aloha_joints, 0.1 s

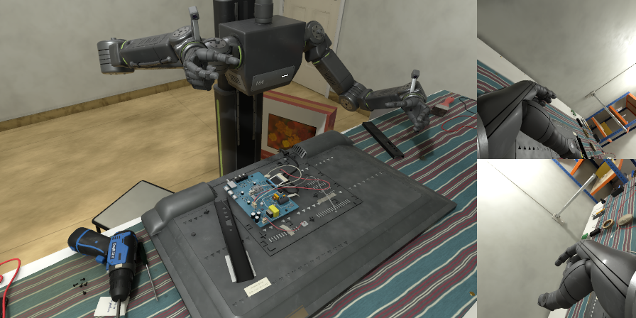R joints 70 105 -48 131 -144 45 -14, 482 -417 410, 92 40 3, 40 -91 -12, 35, tips 13 6 105, 13 71 105, 5 37 62, -9 33 55, -18 33 50. L joints 31 26 -14 96 97 -47 44, 580 91 213, -9 -99 9, -99 10 5, 81, tips 13 10 103, 18 -89 104, 3 -89 105, -11 -90 102, -24 -88 86. Torso joints 623. Camera 964 -694 604, -68 43 -59, 54 84 -1
[0.547, 0.454, -0.245, 1.670, 1.701, -0.823, 0.763, 1.00, 0.013, 0.010, 0.103, 0.018, -0.089, 0.104, 0.003, -0.089, 0.105, -0.011, -0.090, 0.102, -0.024, -0.088, 0.086, 1.218, 1.832, -0.845, 2.280, -2.517, 0.793, -0.253, 0.43, 0.013, 0.006, 0.105, 0.013, 0.071, 0.105, 0.005, 0.037, 0.062, -0.009, 0.033, 0.055, -0.018, 0.033, 0.050, 0.623]

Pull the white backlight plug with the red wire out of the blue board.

[0.547, 0.453, -0.245, 1.669, 1.702, -0.823, 0.762, 1.00, 0.013, 0.010, 0.103, 0.018, -0.089, 0.104, 0.003, -0.089, 0.105, -0.011, -0.090, 0.102, -0.024, -0.088, 0.086, 1.113, 1.747, -0.936, 2.098, -2.633, 0.435, -0.465, 0.23, 0.013, 0.019, 0.105, 0.013, 0.059, 0.105, 0.005, 0.037, 0.062, -0.009, 0.033, 0.055, -0.018, 0.033, 0.050, 0.623]
